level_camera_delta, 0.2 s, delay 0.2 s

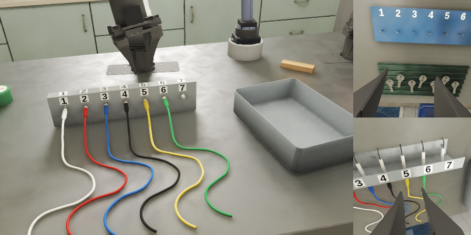R -75 262 610, 21 96 -20, 95 -15 29, 30. L 514 263 568, 1 100 -3, 100 -1 3, 75. Camera 1225, -1 53 85, 100 3 0

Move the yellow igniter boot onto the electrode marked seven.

R499510485498504500500
